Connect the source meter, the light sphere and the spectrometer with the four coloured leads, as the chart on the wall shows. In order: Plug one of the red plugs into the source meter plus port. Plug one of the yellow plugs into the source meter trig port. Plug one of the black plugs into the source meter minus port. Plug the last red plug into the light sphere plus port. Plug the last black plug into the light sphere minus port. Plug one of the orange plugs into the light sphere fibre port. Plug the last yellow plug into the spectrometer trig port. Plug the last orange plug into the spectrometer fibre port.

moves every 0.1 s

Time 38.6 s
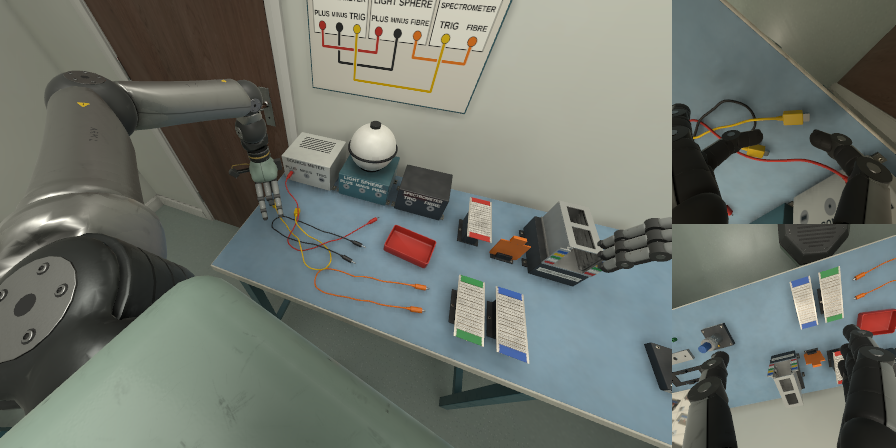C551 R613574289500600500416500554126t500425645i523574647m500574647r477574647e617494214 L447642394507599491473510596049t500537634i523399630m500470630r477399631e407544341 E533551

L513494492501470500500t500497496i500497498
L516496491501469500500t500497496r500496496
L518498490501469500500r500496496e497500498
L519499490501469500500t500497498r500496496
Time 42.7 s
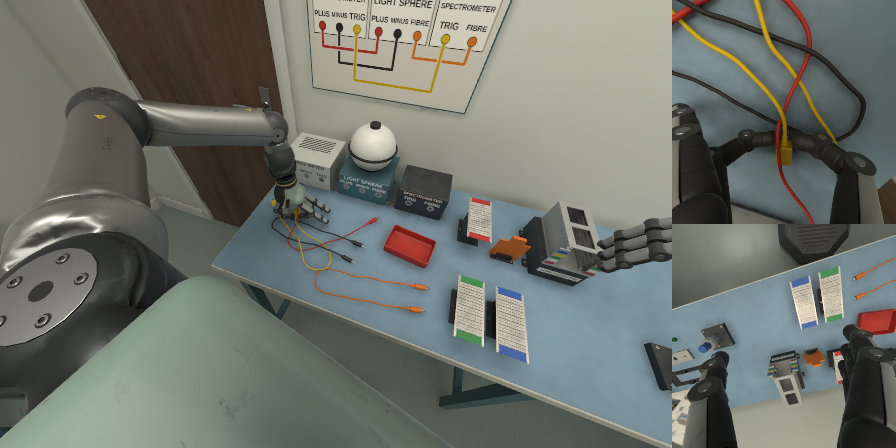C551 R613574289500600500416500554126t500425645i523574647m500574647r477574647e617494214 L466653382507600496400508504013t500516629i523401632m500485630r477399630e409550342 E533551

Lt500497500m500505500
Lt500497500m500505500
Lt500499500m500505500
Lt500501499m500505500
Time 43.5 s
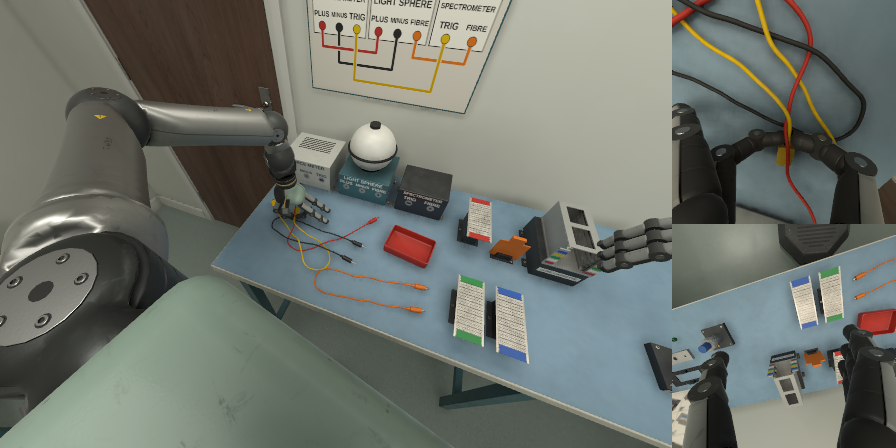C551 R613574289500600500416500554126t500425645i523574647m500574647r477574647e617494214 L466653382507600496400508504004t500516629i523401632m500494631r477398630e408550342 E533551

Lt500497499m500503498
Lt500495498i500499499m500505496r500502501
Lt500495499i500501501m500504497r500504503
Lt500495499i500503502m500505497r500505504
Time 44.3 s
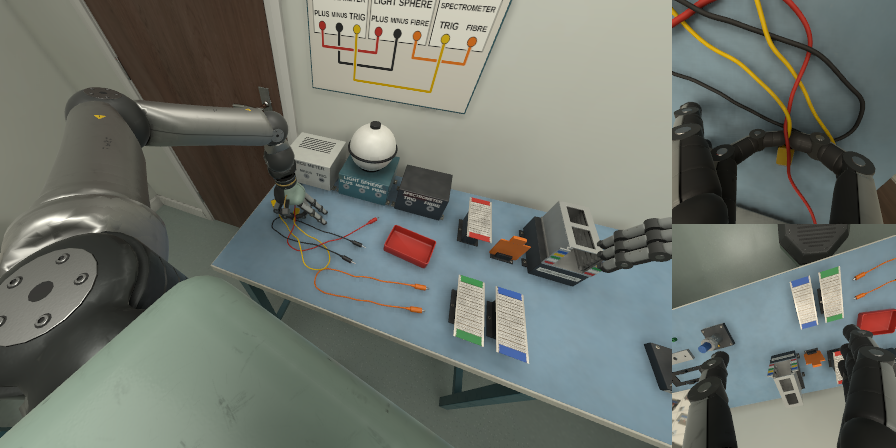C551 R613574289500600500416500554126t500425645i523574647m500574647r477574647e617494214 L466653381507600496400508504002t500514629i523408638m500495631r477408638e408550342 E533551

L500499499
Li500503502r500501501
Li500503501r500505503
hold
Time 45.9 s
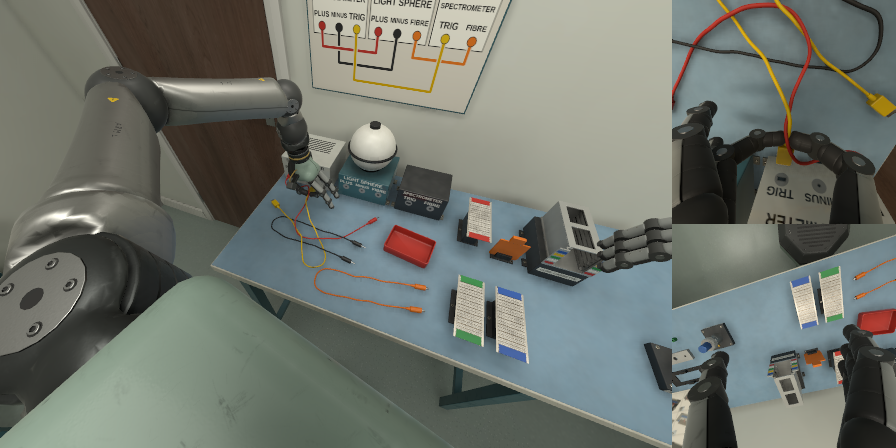C551 R613574289500600500416500554126t500425645i523574647m500574647r477574647e617494214 L479640394513599499407512536002t500514629i523420644m500495631r477419644e417544346 E533551

L509508520501503499500
L506504514
L504501508
L501500503
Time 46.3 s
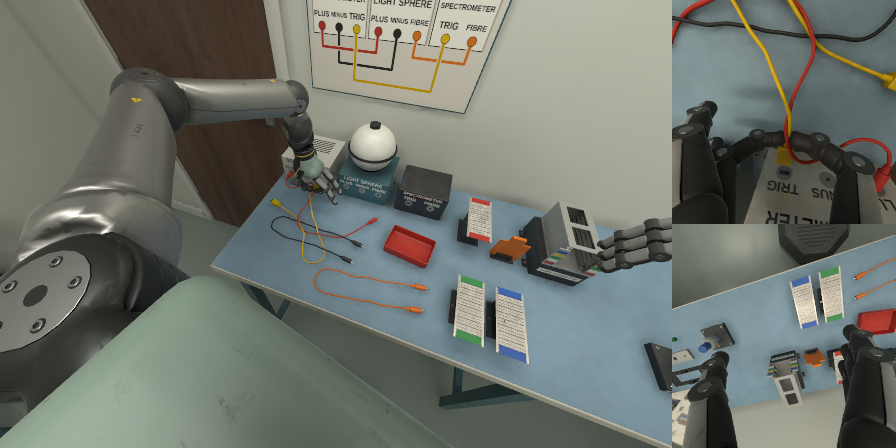C551 R613574289500600500416500554126t500425645i523574647m500574647r477574647e617494214 L481642400513599499408513537002t500514629i523420644m500495631r477419644e424545349 E533551

L500499500
hold
hold
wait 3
L501499503503500502500
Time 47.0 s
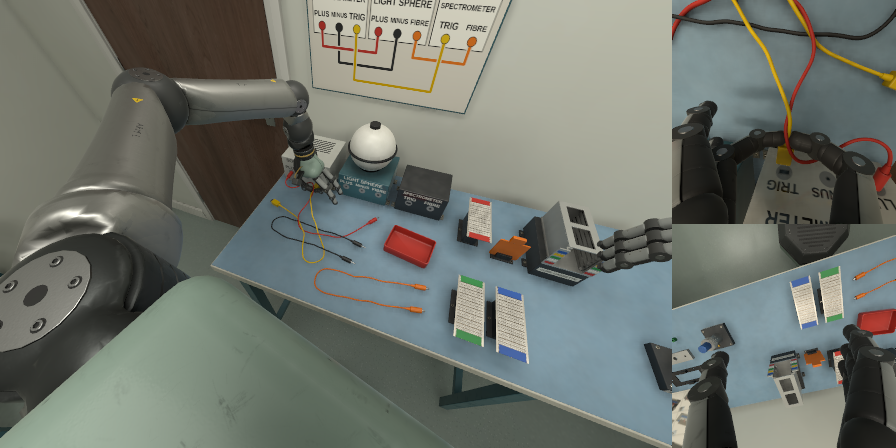C551 R613574289500600500416500554126t500425645i523574647m500574647r477574647e617494214 L481642400513599499408513537002t500514629i523420644m500495631r477419644e424546349 E533551

L502499507505500503500
L503501509504500503500
L503503508
L502503505
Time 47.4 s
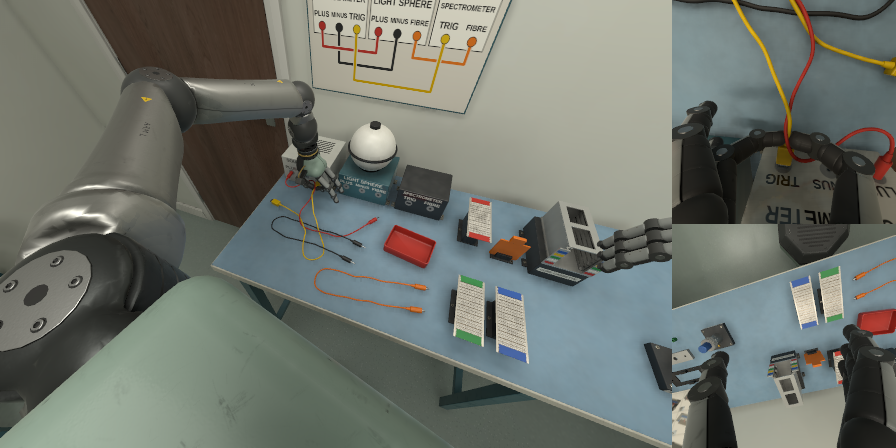C551 R613574289500600500416500554126t500425645i523574647m500574647r477574647e617494214 L482643404509599504408507538002t500514629i523420644m500495631r477419644e428546350 E533551

L501501502
L500500501
L501500501501500500500m500507496
L501500502t500495498i500501501m500508495r500502501
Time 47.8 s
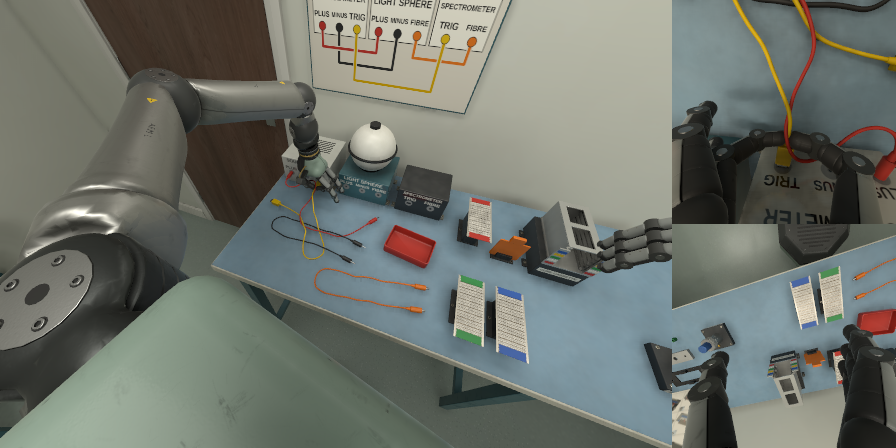C551 R613574289500600500416500554126t500425645i523574647m500574647r477574647e617494214 L482644405509599504408507537002t500514629i523420644m500495631r477419644e429546351 E533551

L502499502t500494497i500502501m500510494
L503498503t500493496m500511493r500502501
L504497504t500492496i500502501m500512492
Lm500513492r500501500
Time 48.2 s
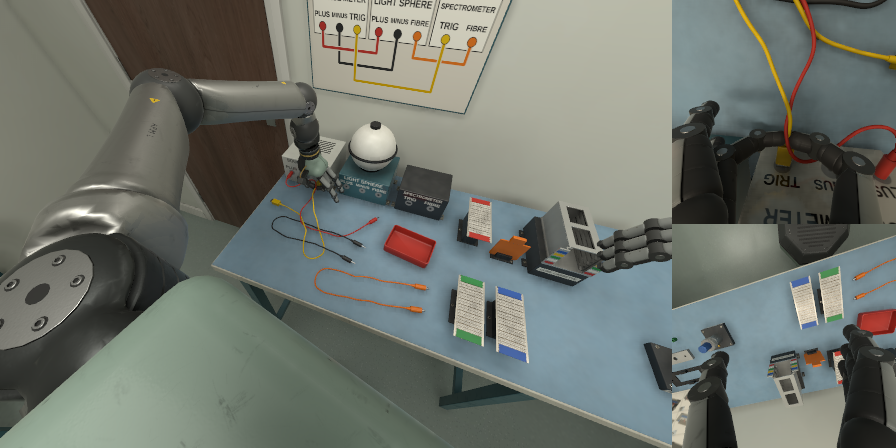C551 R613574289500600501416500554126t500425645i523574647m500574647r477574647e617494214 L483644406509600504408507537001t500514629i523421645m500495631r477421645e430546351 E533551

hold
Lr500501500
Lt500492496
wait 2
L504498503
L505498503
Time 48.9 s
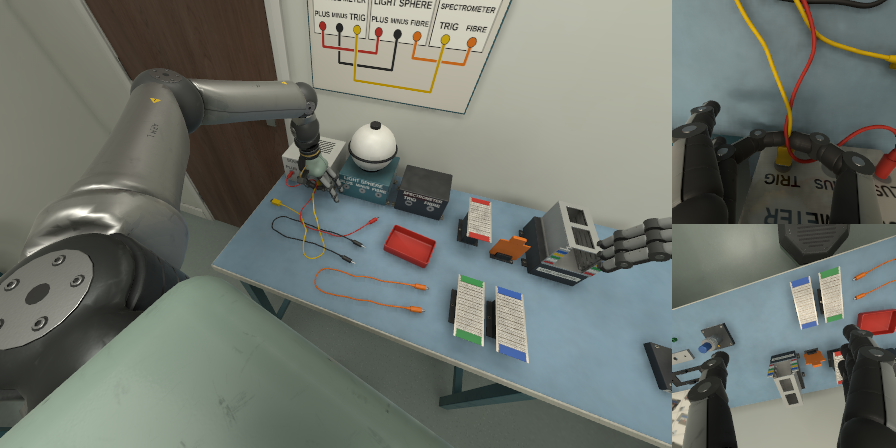C551 R613574289500600501416500554126t500425645i523574647m500574647r477574647e617494215 L483644406509600504407507537001t500514629i523422645m500496631r477423645e430546351 E533551

L506497504
L507497506
L506497507
L506497508
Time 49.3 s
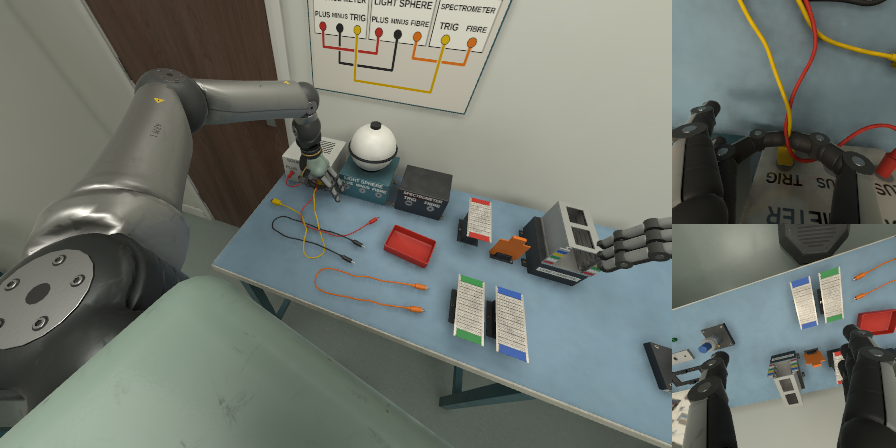C551 R613574289500600501416500554126t500425645i523574647m500574647r477574647e617494215 L484644407509600504407506537001t500514629i523422645m500496631r477423645e432546352 E533551

L507497509
L507498510
L506498507
hold
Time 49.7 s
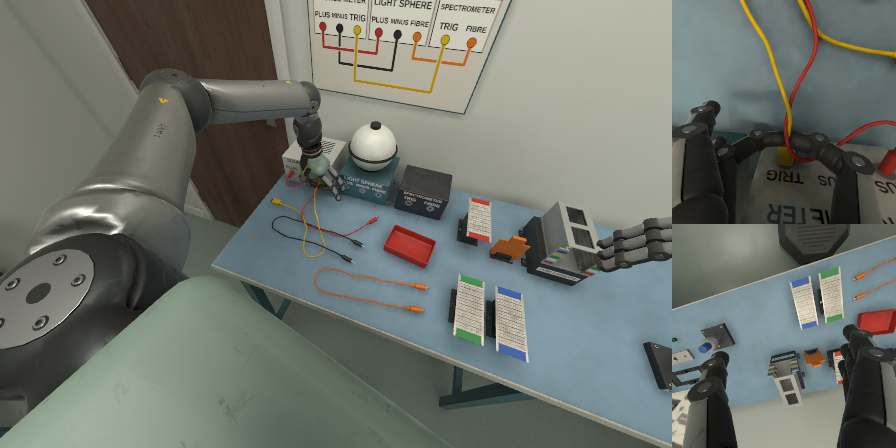C551 R613574289500600501416500554126t500425645i523574647m500574647r477574647e617495215 L484644408508600504407506537001t500514629i523422645m500496631r477423645e433547353 E533551

hold
hold
L504497504t500493496i500498499m500510493r500497499
L503497501t500499499i500488494m500500497r500489494
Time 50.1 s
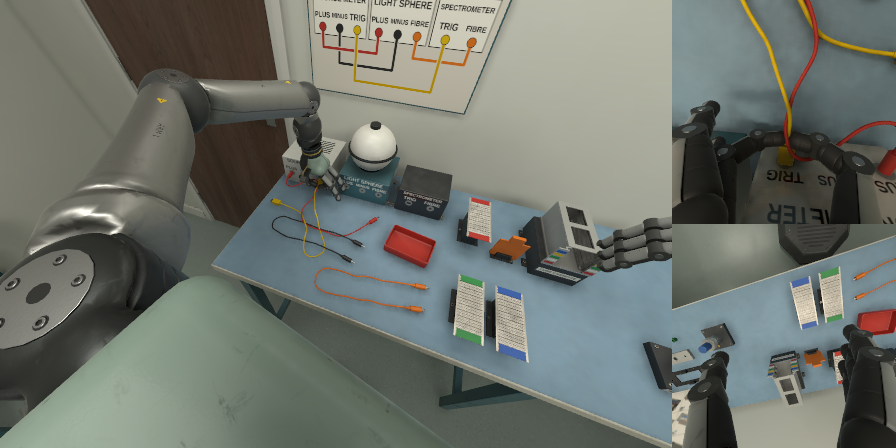C551 R613574289500600501416500554126t500425645i523574647m500574647r477574647e617494215 L484644408509600504407506537001t500514629i523422645m500496631r477422645e433547352 E533551

L503497501t500505500i500486492m500489499r500482490
L503497500t500508501i500483490m500485500r500484490
L502495497t500508501i500487491m500484501r500487491
L499492494500501500500t500507501i500488491m500491501r500490492e496492499
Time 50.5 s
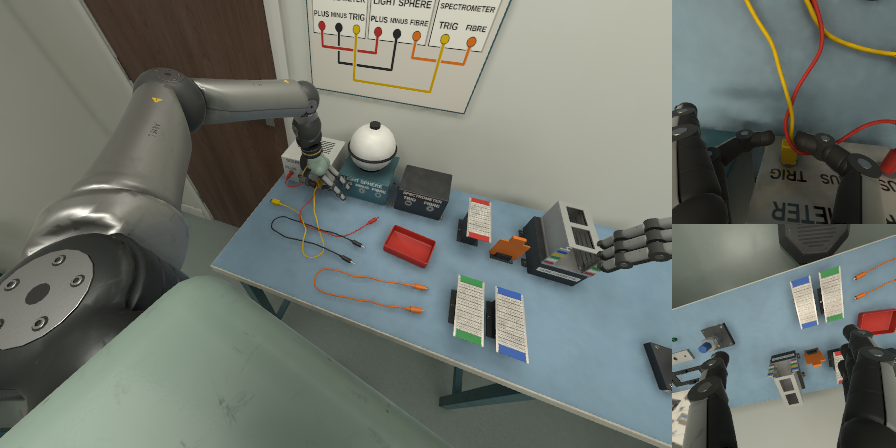C551 R613574289500600500416500554126t500425645i523574647m500574647r477574647e617494214 L484643406509599505407507537022t500521629i523402634m500481630r477403634e431546351 E533551

L495487486500504500500t500505500m500497500e490489497
L492483477500509500500t500502500e480492494
L494483471500517500500t500499500e479492493
L498487468499524500500
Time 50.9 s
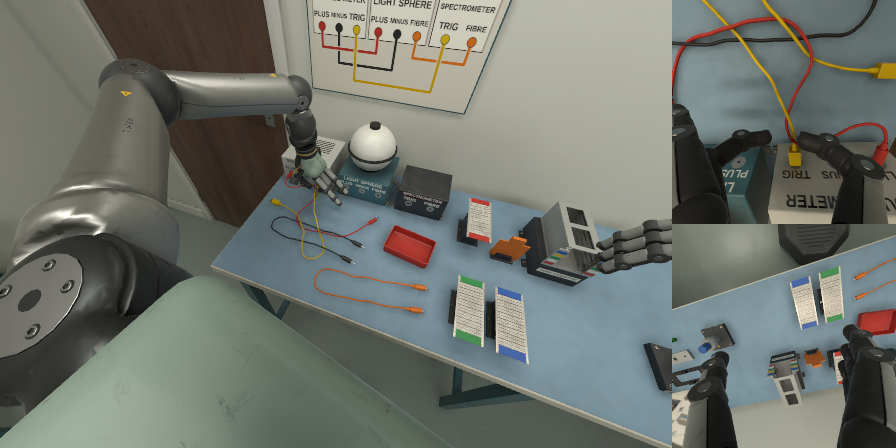C551 R613574289500600500416500554126t500425645i523574647m500574647r477574647e617495214 L482637397510599503416507554026t500523629i523398630m500480630r477398629e423542348 E533551

L507490465499530500500
L514495459499534500500
L518498456499536500500
L519499456499536500500
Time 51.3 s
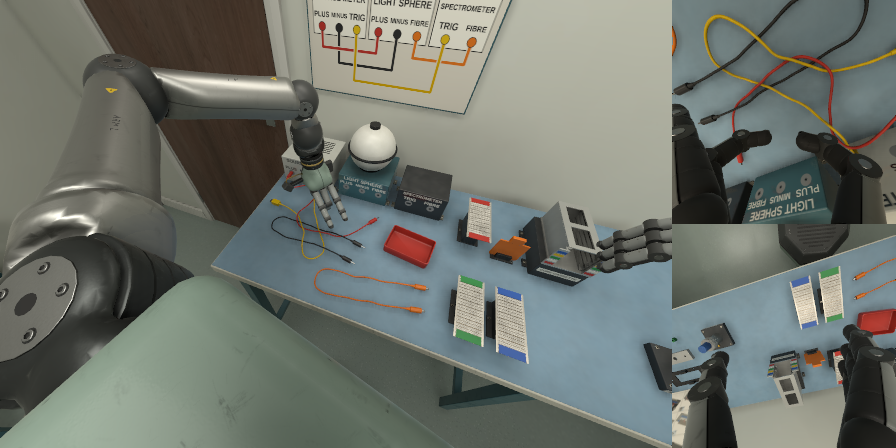C551 R613574289500600500416500554126t500425645i523574647m500574647r477574647e617494214 L488635379510599497455507589025t500522629i523398630m500480630r477398629e419540347 E533551

L519499456500536500500e510494503
L518499456500536500500e513493504
L518499455499537500500e516495505
L517499457499535500500e518495505
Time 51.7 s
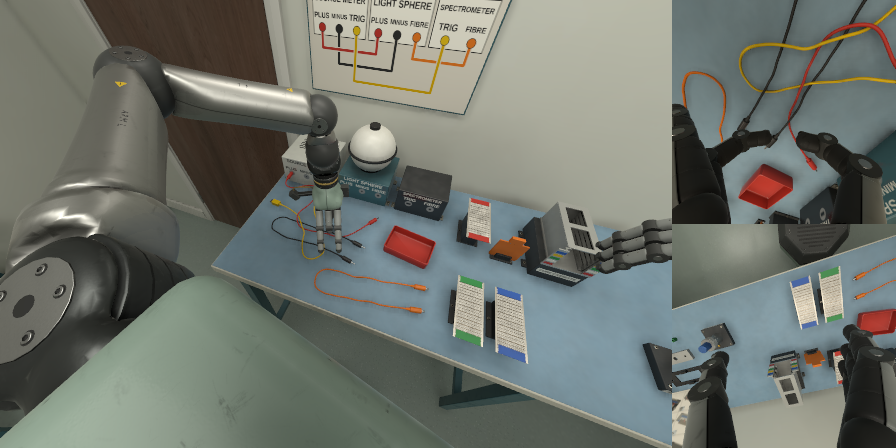C551 R613575289500600500416500554126t500425645i523574647m500574647r477574647e617495214 L495636362507599493501507600024t500522629i523398630m500480630r477398629e423538349 E533551

L516500461499532500500e519495505
L513501468499527500500e519497505
L509506476499522500500e516500505
L506511484500518500500e516502504
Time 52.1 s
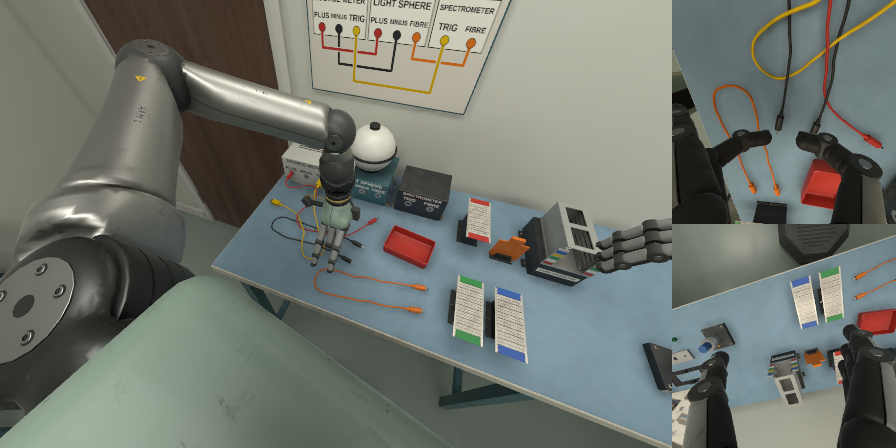C551 R613575289500600500416500554126t500425645i523574647m500574647r477574647e617495214 L501637348503599490543507590024t500522629i523398630m500480630r477398629e431537351 E533551

L503516490500512500500
L501518495499506499500
L500514498
L500508499500501500500
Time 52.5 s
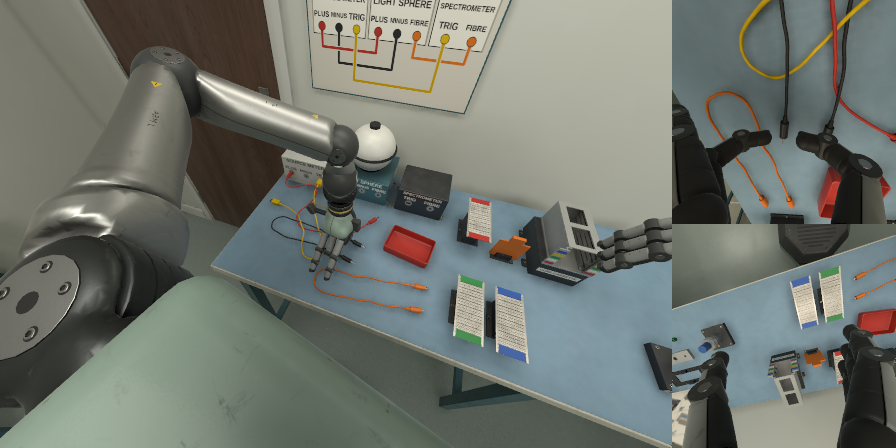C551 R613574289500600500416500554126t500425645i523574647m500574647r477574647e617494214 L502644345503599489554508584024t500522629i523398630m500480630r477398629e434539351 E533551

L500503499
hold
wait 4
L499500500
hold
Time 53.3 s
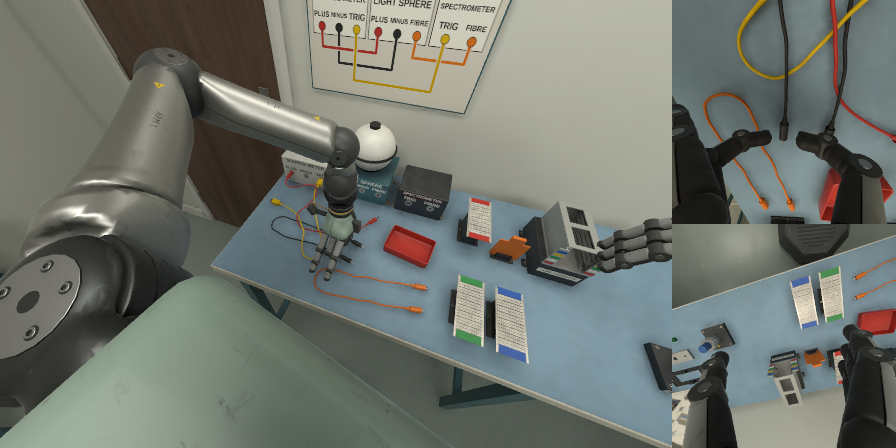C551 R613574289500600500416500554126t500425645i523574647m500574647r477574647e617494214 L502645346502599489554508584024t500522629i523398630m500480630r477398629e434540352 E533551

hold
hold
L499502499t500497500m500503500
L499507498501500500500t500496498i500501500m500507497r500502501
L499512497t500499500i500499499m500501500r500499500
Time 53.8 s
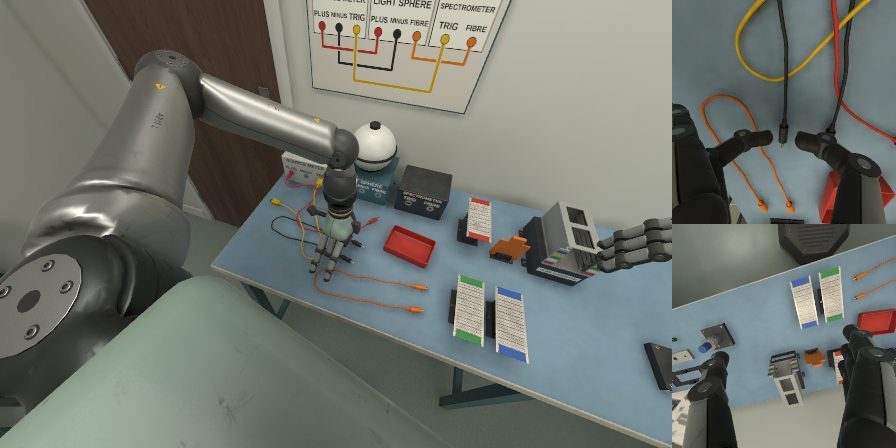C551 R613574289500600500416500554126t500425645i523574647m500574647r477574647e617494214 L502646346502599490554507584020t500520629i523399630m500482630r477398630e435541352 E533551

L499516497t500498499i500499499m500504499r500500501
L499516498t500493497i500501500m500511495r500503502
L499512499t500501500i500497498m500500501r500500501
L500508499t500501501i500496496m500496502r500499499
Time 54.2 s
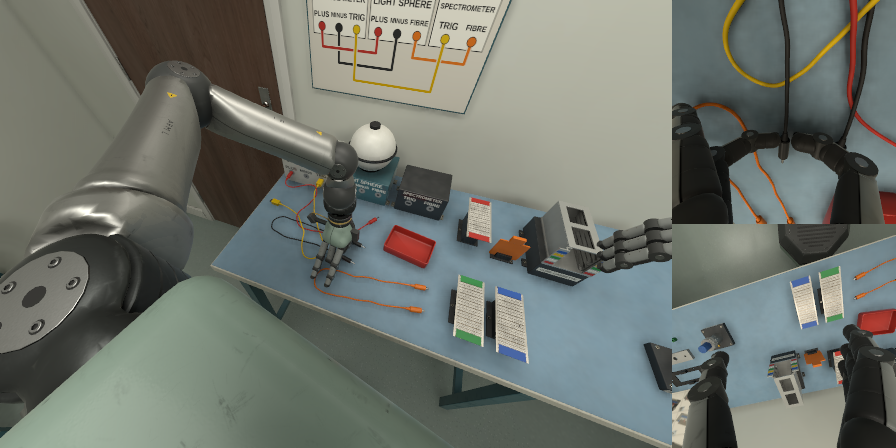C551 R613574289500600500416500554126t500425645i523574647m500574647r477574647e617494214 L502653345502599490554507584009t500516627i523402633m500489627r477401633e436544352 E533551

L500504499i500497498
L500502499i500496496
L500500499501499500500
Li500498498
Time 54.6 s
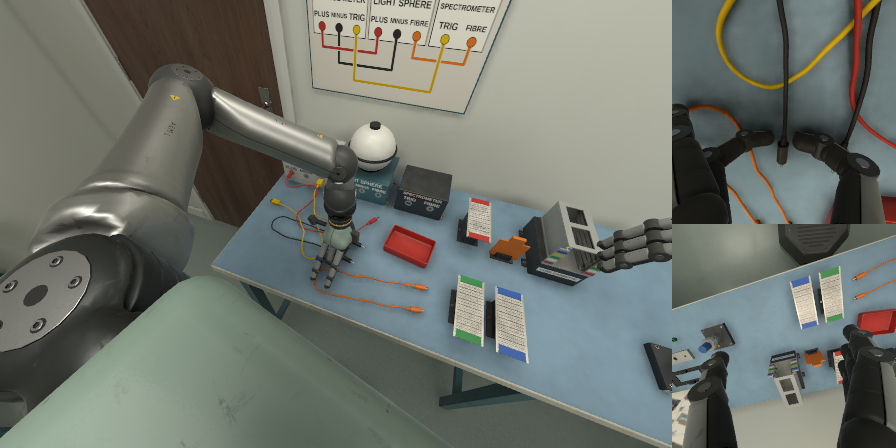C551 R613574289500600501416500554126t500425645i523574647m500574647r477574647e617494214 L502654345502600491553507584018t500518628i523398630m500483630r477399630e436545353 E533551

L499500499500500500500t500502501
hold
hold
L500498499t500497501m500503500r500499499
L500497499t500496501m500505500
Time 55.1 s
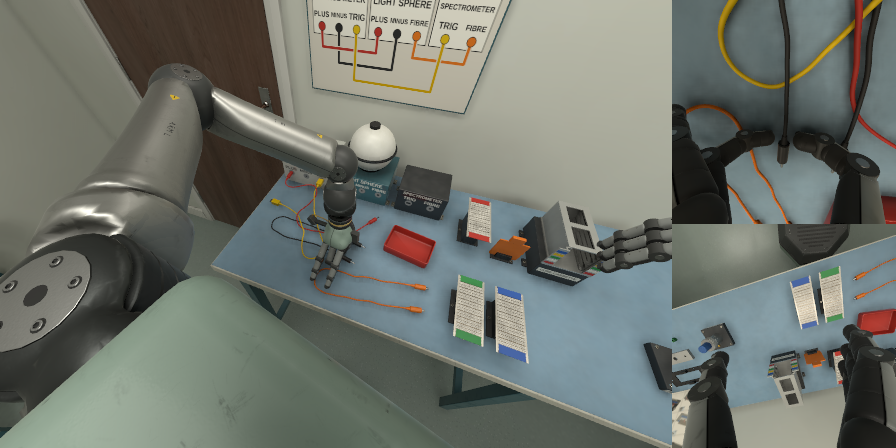C551 R613574289500600500416500554126t500425645i523574647m500574647r477574647e617494214 L502654345502600491553507584017t500518629i523398629m500483630r477399630e436545352 E533551

L501497499t500495500
Lt500496500m500505500
Lt500496500m500505500
L499499499m500505500
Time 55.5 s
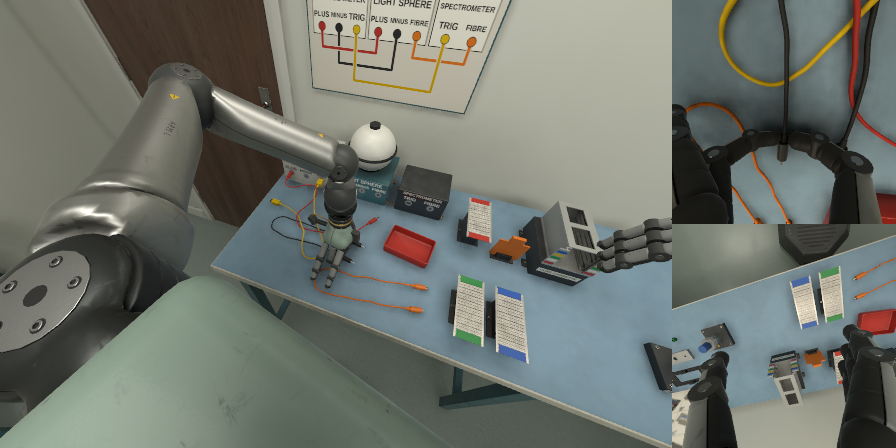C551 R613574289500600500416500554126t500425645i523574647m500574647r477574647e617494214 L502654345502600491553507584006t500513629i523398629m500489631r477399631e436545352 E533551

Lt500496500m500505500
Lt500496500m500505500
Lt500498500m500502500
Lt500499499i500501501m500503498r500499499
